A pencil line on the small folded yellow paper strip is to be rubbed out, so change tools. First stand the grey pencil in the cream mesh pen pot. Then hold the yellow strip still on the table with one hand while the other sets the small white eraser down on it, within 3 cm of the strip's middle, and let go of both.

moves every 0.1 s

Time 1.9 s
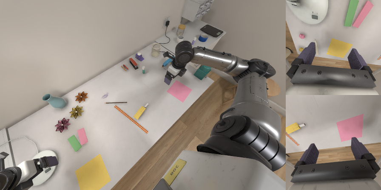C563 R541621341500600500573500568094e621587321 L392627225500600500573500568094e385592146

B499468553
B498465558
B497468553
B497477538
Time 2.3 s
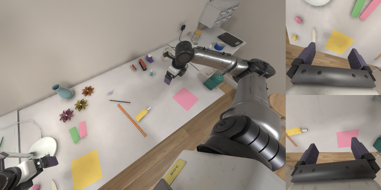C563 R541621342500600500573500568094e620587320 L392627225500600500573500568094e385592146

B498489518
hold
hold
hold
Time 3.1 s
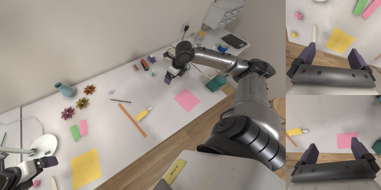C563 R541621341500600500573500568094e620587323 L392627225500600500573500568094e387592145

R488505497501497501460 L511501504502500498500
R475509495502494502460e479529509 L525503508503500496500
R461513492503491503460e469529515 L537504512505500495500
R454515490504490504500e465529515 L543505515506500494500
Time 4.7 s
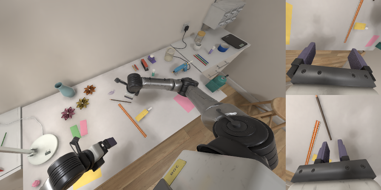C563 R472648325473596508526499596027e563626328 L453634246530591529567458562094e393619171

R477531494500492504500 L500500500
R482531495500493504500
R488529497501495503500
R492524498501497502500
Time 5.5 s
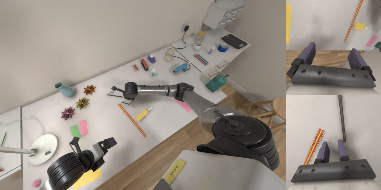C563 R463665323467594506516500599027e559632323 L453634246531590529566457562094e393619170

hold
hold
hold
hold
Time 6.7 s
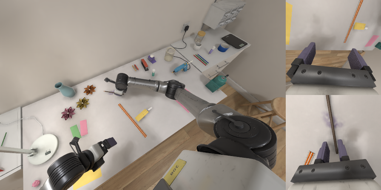C563 R449665339466594506517500599027e545629325 L453634246531590529566457562094e393619170

hold
hold
hold
R498504503
R496507505
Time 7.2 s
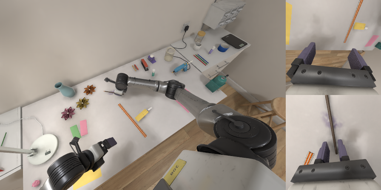C563 R448665339466594506517500599027e544629325 L453634246531590529566457562094e393619170

R496508504
R497507502
R499505500
hold
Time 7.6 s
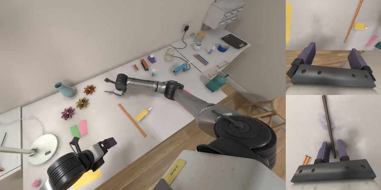C563 R447668341466594506517500599027e543629324 L453634246531590529566457562094e393619170

hold
R500500500500501500473
hold
hold
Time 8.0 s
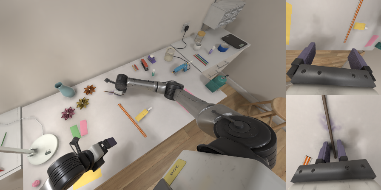C563 R447668341466594506518500598018e543629324 L453634246531590529566457562094e393619170

hold
hold
hold
hold
hold
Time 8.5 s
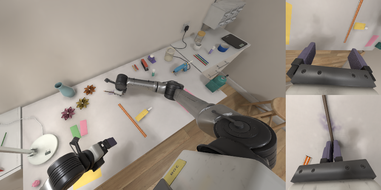C563 R447668341466594506518500598007e543629324 L453634246531590529566457562094e393619170

R502487502500499499500
R506474505499497498500
R514464513499493495500
R522461520499489492500
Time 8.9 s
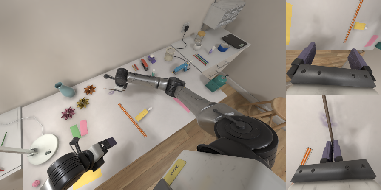C563 R450660343469595504513500599007e544625327 L453634246531590529566457562094e393619170

R528460525499486490500
R530461526500486489500
R532464528500486488500
R533466529501486488500
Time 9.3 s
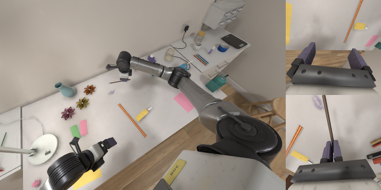C563 R464641355486599499490500600007e548613335 L453634246531590530566457562094e393619170

R535470532501485489500
R537474534502485489500
R538479535503486489500
R539481535504486489500e517471512
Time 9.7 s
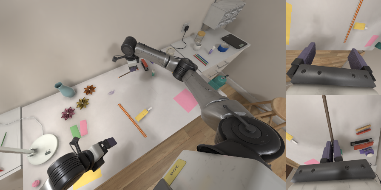C563 R479631370502600501469500595007e553602341 L453634246531590530566457562094e393619170

R540483536504486489500e519469511
R541485539504486489500e518473508
R540486538505486490500
R540486538506486491500
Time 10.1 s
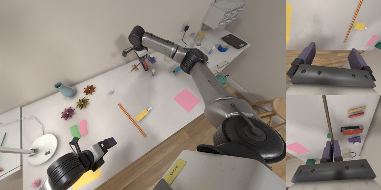C563 R494625384515599508453500588007e560591344 L453634246531590530566457562094e393619170

R540485538506485491500
R539485538506485491500
R539485538507486491500
R539487539508486491500
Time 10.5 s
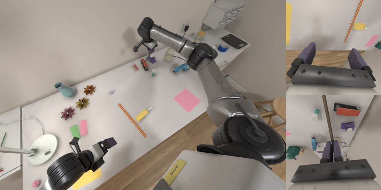C563 R513618402525594522433500575007e567585345 L453634246531590530566457562094e393619170

R539488539508486492500
R539488539508486493500
R540489539509486493500
R539490540509486493500
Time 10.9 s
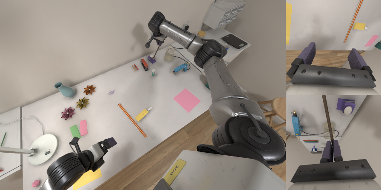C563 R530613418529588539420500559007e575581345 L453634246531590530566457562094e393619170

R539493540509486494500
R539494540510486495500
R539495540510486495500
R539496539510486496500
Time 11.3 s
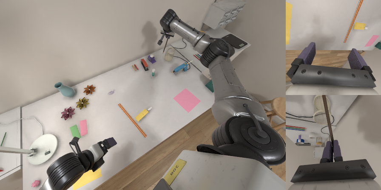C563 R546611435526579555409501542007e581580344 L453634246531590529566457562094e393619170

R538498539510487497500
R536499538510488497500
R529499531508490497500
R521499522506492498500
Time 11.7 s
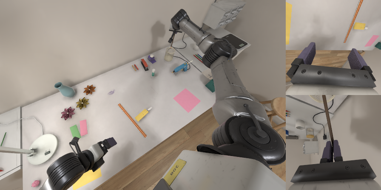C563 R559610448520572567404501528007e583580343 L453634246531590530566457562094e393619170

R511500512
hold
hold
hold
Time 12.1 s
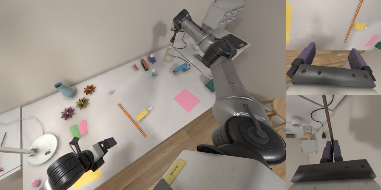C563 R562610451518570569403500525007e583580343 L453634246531590529566457562094e393619170

hold
hold
R499514500
R499528498
R498540494
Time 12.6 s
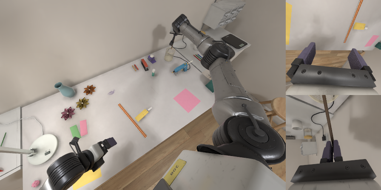C563 R562616451518570569403500525007e583582343 L453634246531590530566457562094e393619170

R498543492
R498544491500499500500
R498540491
R498530493
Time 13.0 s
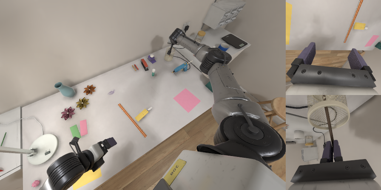C563 R561635447518570570403500524007e585589341 L453634246531590529566457562094e393619170

R498520496500500500517
R499510498
Re501498500
hold
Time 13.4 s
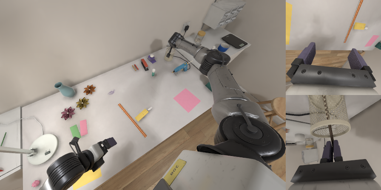C563 R561639446518569570403500524007e585591341 L453634246531590529566457562094e393619170

hold
hold
hold
hold
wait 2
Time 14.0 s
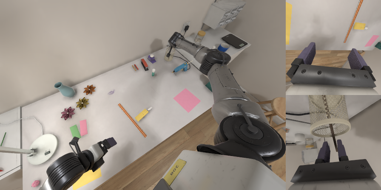C563 R561638447518570570403500524024e585590341 L453633246531590529566457562094e393619170

R498490493
R495479484
R493476473498502501500
R490480464495503502500
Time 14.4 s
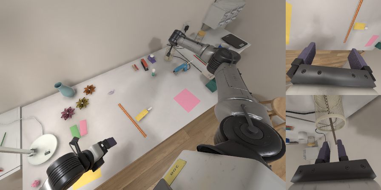C563 R558631438518571568403500526024e592587339 L453633246531590529566457562094e393619170

R486490456492505503500
R483500449489506503505
R481506446487507504500
R480508445487508505500
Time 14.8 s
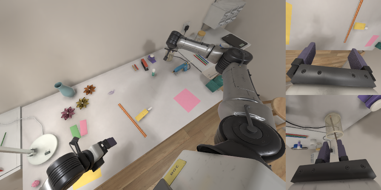C563 R551631417520581555406500534024e600584336 L453633246531590529566457562094e393619170

R480508445487508505500
R480508445487508505500
R480508445487508505500
R480509445487508506500e504498498
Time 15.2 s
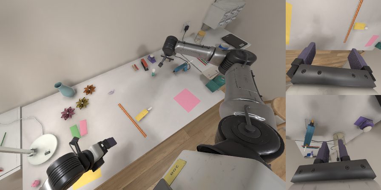C563 R543634395519591538410500544029e603583335 L453633246531590529566457562094e393619170

R480509444487508507500e504498498
R480508444487508507500e504499498 L501501501500500500460
R479508445488508507500 L507504509500500500460
R479509446488508507500 L514506519500500499460
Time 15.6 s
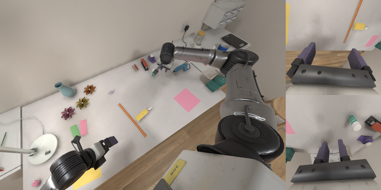C563 R534637372512597520416499554029e605583334 L455635248531590529566457562090e394620172

R479509446488508507500 L522509529
R479508446488508508500 L527511535501500499460
R479509445489508508500 L529513538501500500460
R479510445489508509500 L529513538501500499460
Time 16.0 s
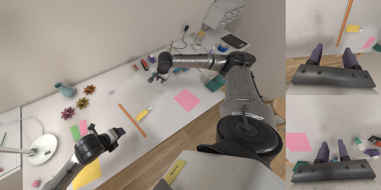C563 R527640352504600506422500562029e605586334 L465639261532590530566456561059e401627189

R479510445489507509500 L528512538501500499460
R478509445489507509500 L528513538501500499460
R478511448490508509500 L527515536501500500460
R480514451490508509500e495511500 L525518533501500499500
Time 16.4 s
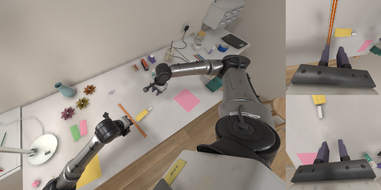C563 R518644330492599492429500570029e603590333 L476645277533589530565455561023e411632205

R482520456491507509500e495513499 L522522528
R484525462492506509500e496515498 L519525524
R488529470494505507500 L514527519501499500500
R491531477495504506500 L511528515
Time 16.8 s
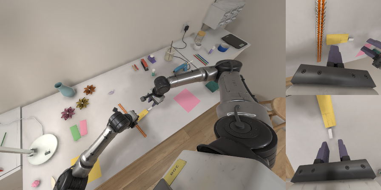C563 R512654314479596483436500576029e601596333 L484655288534589531565454561000e420636212

R494529484496503505500 L508526511501500499500e509507501
R496525490497503504500 L505522507
R497515496 L502513504
R499505499
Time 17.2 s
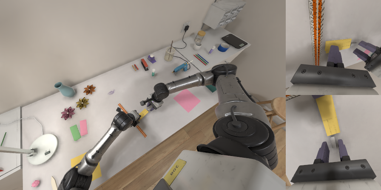C563 R510665309473594479439500579029e600601331 L487664291534588532564453561000e423638212

hold
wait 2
R500500500
R500501500 L500501500
R500504500 L500506500
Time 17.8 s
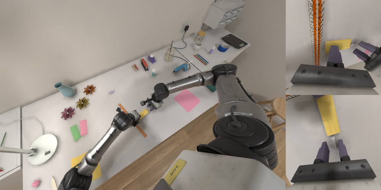C563 R510665309473594479439500579029e600601331 L487664291534588532564453560000e423639212

R500507500 L500511499
R500508500 L500511499
R500507500500500500471 L500508500
R500505500 L500506500
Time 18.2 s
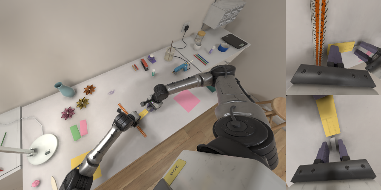C563 R510668309473594479439500579029e600603331 L487668291534588532564453561000e424640211

L500505500
L500504500
hold
hold
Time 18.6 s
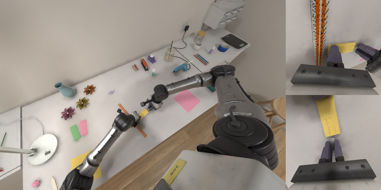C563 R510668309473594479439500579011e600603331 L487669291535588532564453560000e424640211

hold
hold
R498488499
R493478496
R479482486
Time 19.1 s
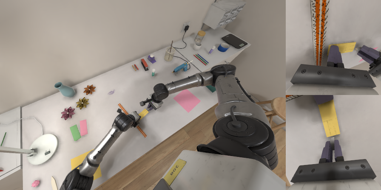C563 R509664308473594480439500579010e599602331 L487669291535588532564453560000e424640211

R467494477
R469506478
R480514486
R493515494
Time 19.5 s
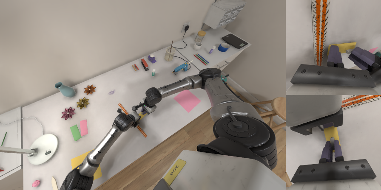C563 R498664301473594479439500579010e588611332 L487669291535588532564453560000e424640211

R499511498
R501505500
R501502500
hold
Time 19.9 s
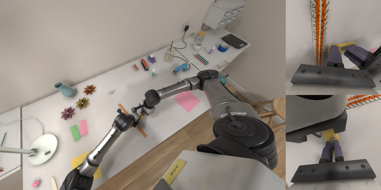C563 R497668300473594479439500579010e587613332 L487669291535588532564453560000e424640211

hold
R500500500500500500513
hold
hold
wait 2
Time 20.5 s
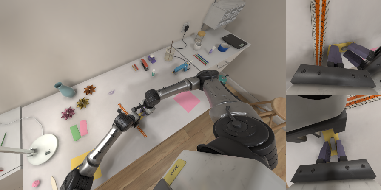C563 R497668300473594479439500579023e587613332 L487669291535588532564453560000e424640211

hold
R501495500
R501488500
R503479502500500500540 L500499499
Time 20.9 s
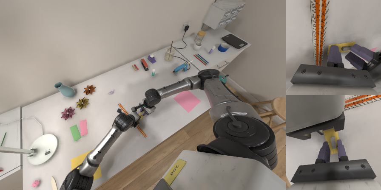C563 R497665300473594479439500579023e587612332 L487669291535588532564453560000e424640211

R507471506499500500540 L500493499
R511466510500500500540 L497483497500500500540
R514464512500500500540 L493473494500500500540
R512468511500500500539 L487467489500500500540
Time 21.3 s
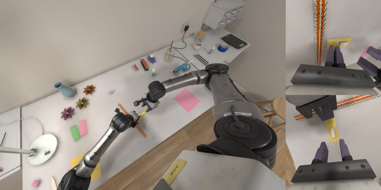C563 R502650304473594479439500579040e592603334 L485660289534588532564453560008e422638211

R509475508 L484462486500500500540
R505485504 L485465486500500500540e481485498
R503493502 L489472489500500500538
L493483494
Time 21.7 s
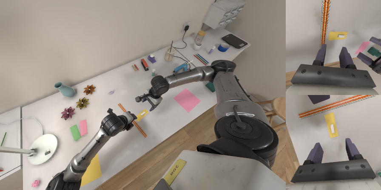C563 R504644306473594479439500579066e596598335 L480648284534588532564453560040e415633210

L497493497
R500501500 L500499499
L501500500
hold
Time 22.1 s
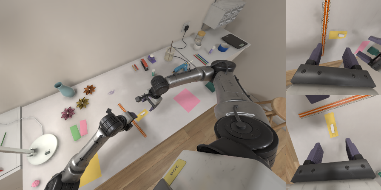C563 R504645306473594479439500579066e596598335 L479646283534588532564453560060e414632209

hold
hold
hold
hold
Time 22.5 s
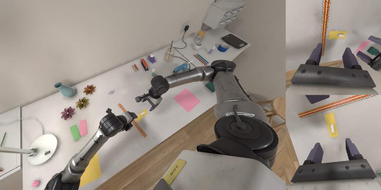C563 R504645306473594479439500579066e596598335 L479646284534588532564453560060e414632210

hold
hold
hold
hold
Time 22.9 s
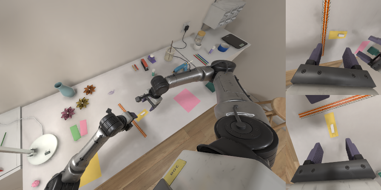C563 R504645306473594479439500579066e596598335 L479646284534588532564453560060e414632210

done
